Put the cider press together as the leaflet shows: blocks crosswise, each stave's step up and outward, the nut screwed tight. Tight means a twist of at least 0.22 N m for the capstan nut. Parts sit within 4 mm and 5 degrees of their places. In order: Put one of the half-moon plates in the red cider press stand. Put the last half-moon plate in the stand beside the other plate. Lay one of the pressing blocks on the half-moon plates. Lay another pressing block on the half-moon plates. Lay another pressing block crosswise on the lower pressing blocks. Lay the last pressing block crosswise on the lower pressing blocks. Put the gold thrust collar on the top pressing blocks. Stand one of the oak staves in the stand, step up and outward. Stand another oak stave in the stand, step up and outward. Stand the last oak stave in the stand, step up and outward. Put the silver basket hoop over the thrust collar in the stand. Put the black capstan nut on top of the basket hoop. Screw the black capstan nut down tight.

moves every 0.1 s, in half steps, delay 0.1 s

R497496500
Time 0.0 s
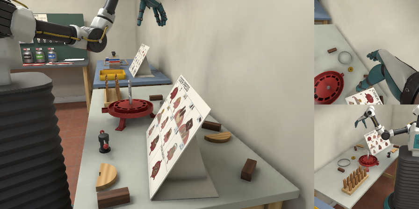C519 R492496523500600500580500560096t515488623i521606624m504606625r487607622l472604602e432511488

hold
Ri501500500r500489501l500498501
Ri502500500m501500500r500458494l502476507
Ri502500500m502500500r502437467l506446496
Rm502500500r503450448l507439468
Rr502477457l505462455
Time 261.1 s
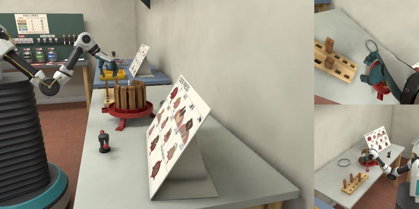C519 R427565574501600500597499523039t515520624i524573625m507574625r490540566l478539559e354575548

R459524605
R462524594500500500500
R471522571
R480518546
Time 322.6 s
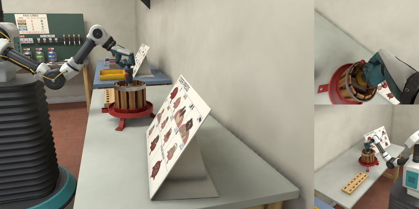C519 R468551529514599503596486522000t521544580i518545623m506544574r490540566l478538560e378555522

R537500420i499502501
R494500412500500497500
R457502420
R425500453
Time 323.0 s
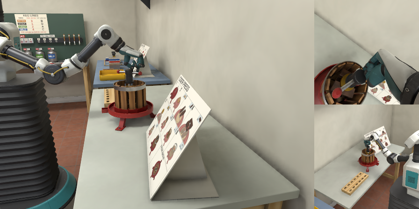C519 R474551517514599503596485522000t521544580i517548625m506544574r490540566l478538560e380552513

R408498491
R418498536
R439498569i500498499
R479500589
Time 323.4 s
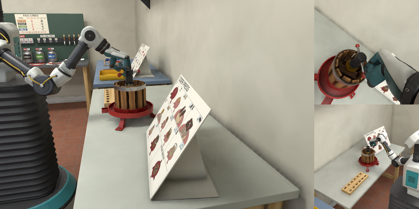C519 R457552514516599503596484522000t521544580i517549625m506544574r490540566l478538560e371565508

R519500590
R558500567i500498500
R580498532
R582500485
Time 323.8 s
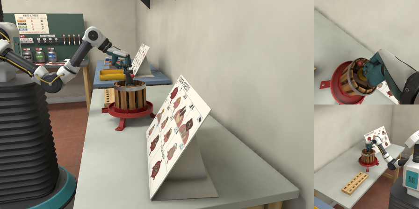C519 R461553529515599504596485522000t521544580i518546624m506544574r490540566l478538560e373562521

R569498448i500502500
R533498422
R494502409
R454502422t500501500i499505502
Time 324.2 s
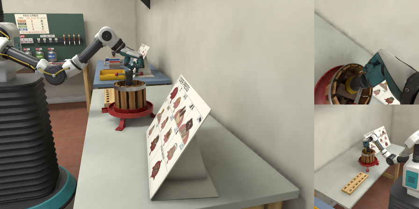C519 R475553519514599504596485523000t521544580i518545623m506544574r490540566l478538560e379554512

R424500448i499506502
R411498493i499503501
R414498535i499501500
R442500572
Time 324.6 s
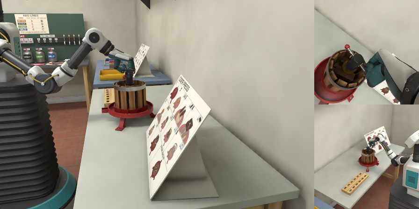C519 R461554511516599503596484522000t521544580i517550625m506544574r490540566l478538560e371565505

R479500589i500499500
R523500585i499502500
R559500568i499502500
R579500528i500501500
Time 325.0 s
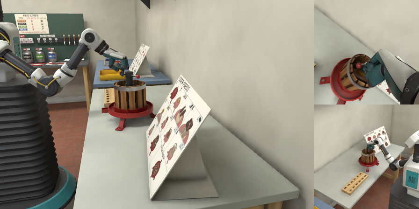C519 R459555527515599504596485522000t521544580i517547624m506544574r490540566l478538560e372563521

R584500487
R567498445
R536498419i499502501
R491500412
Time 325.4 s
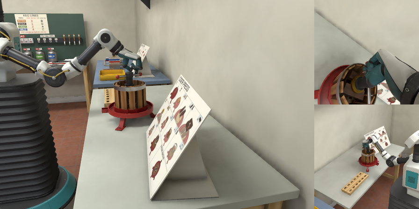C519 R475555523514599504596485523000t521545580i517547624m506544574r490540566l478538560e379554516

R454502420t500499500
R425500456
R408498493i500499500
R418498539
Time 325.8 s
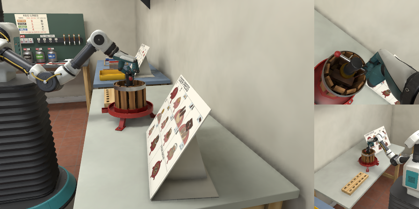C519 R465556510515599503596484522000t521544580i517551625m506544574r490540566l478538560e371563503

R443498571i500499499
R475500581i500497499
R502500572i500498499
R518498551
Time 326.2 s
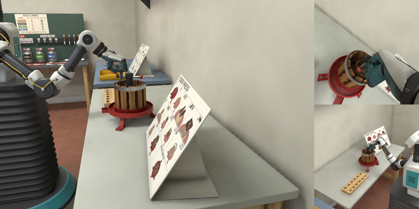C519 R455557523515599503596484522000t521544580i517547624m506544574r490540566l478538560e369568516

R520498533
R512496516
R504496507i499502500
hold
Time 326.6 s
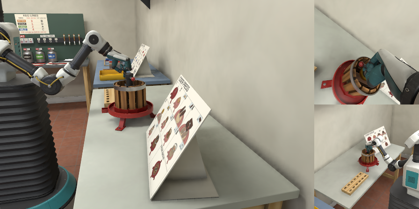C519 R459557529515599504596485522000t521544580i518545623m506544574r490540566l478538560e370566521

Ri499505501
Ri499506502
hold
Ri499504501
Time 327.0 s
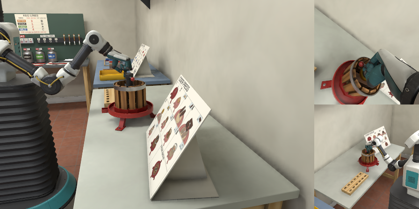C519 R459557529515599504596485522000t521544580i517546624m506544574r490540566l478538560e371565521

Ri499504501
hold
R499496501i499502501
R501496504
R507496507i500502501
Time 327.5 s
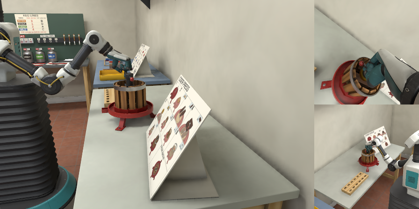C519 R459557529515599504596485522000t521544580i517547624m506544574r490540566l478538560e371565521

R510498507
R508498506
R507498507
R508496506i499503501
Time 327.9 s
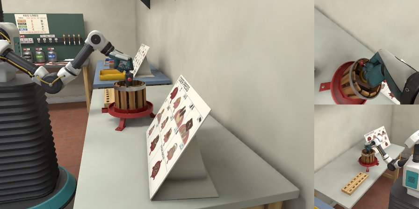C519 R461557530515599503596485522000t521544580i518546624m506544574r490540566l478538560e372564522

R508496506
R510496504
R511496503i499506502
R511496503i498508502
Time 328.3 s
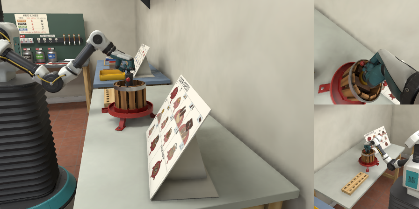C519 R463557530515599503596485522000t521544580i518543623m506544574r490540566l478538560e373563523

R511496503i498509503
R513496502i498509503
R516494502
R514494500i498512504
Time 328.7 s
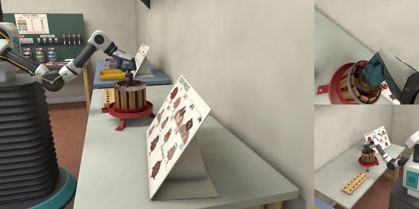C519 R465557530514599503596485523000t521543581i519539621m506544574r490540566l478538560e373561523

Ri497514505
R501498501500500500500i497516506
Ri497518506
Ri496518506
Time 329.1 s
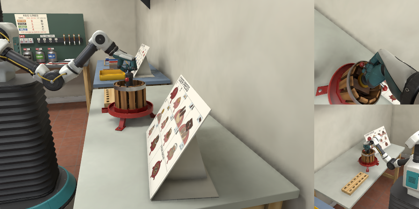C519 R465557530514599503596485523000t521543581i519538621m506544574r490540566l478538560e374561523

Ri496519506
Ri496520506
hold
R504500502t500501500i496522506
R494500500i496523507
R480500494i496524506
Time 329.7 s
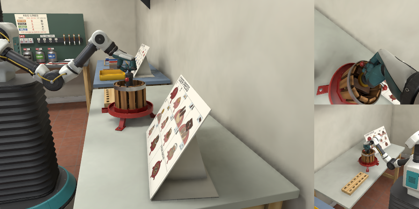C519 R465557530514599503596486523000t521543580i518541622m506544574r490540566l478538560e373562522

R476490492i496525506
R479478492i496524504
R485452495499502499500i497517503
R484424498i498511501
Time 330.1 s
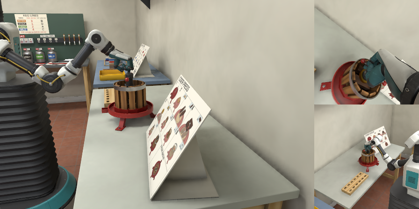C519 R460555529514599504596486523000t521544580i515558627m506544574r490540566l478538560e373563522

R476416504i499502500
R466418508i502488498
R466434508i502487497
R470452506
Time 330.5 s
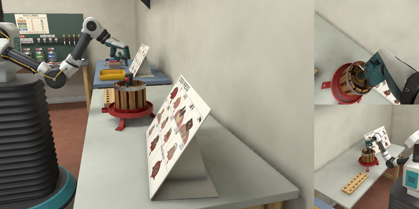C519 R456539530515599503596485522000t521544580i516556627m506544574r490540566l478538560e377556524

R482472504i501494498
hold
Ri500497499
R497496500
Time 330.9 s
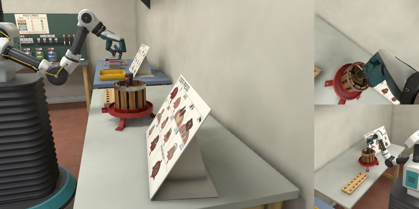C519 R453535530515599503596485522000t521544580i517548624m506544574r490540566l478538560e378555525

hold
Rt500500504i500504502m500500502
R497496503t499496522i499521505m499502516
Rt496476540i501536504m499515536
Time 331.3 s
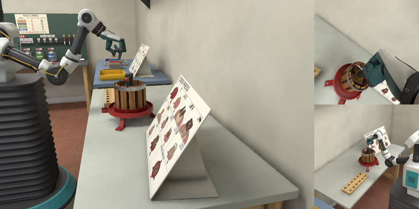C519 R453535530515599503596485522000t521544583i517550625m506543576r490540566l478538560e378554525

Rt495452537i505548499m500547546l501501500
Rt495449520i505534497m501558533
Rt498469505i505524496m501542513
Rt499486498m501522501
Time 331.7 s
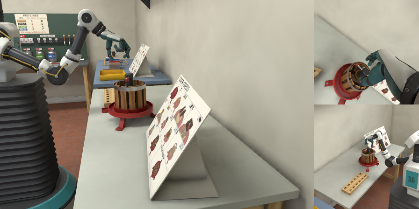C519 R453535530515599503596485522085t515496625i521599626m506593626r490540566l478539560e378554525

Rt500495499i502505499
hold
hold
hold
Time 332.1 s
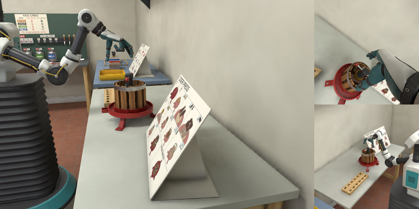C519 R453535530515599503596485522096t515488623i524606624m506606625r490540566l479539560e378554525

hold
hold
hold
hold
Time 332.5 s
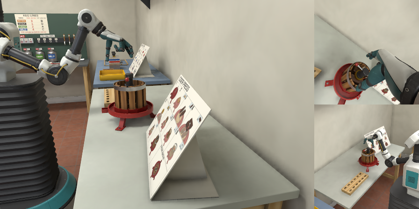C519 R453535530515599503596485522096t515488623i524606624m506606625r490540566l479539560e378554525

hold
hold
hold
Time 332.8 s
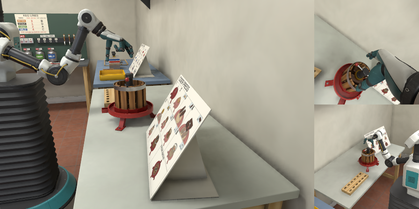C519 R453535530515599503596485522096t515488623i524606624m506606625r490540566l479539560e378554525

hold
hold
hold
hold
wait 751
done
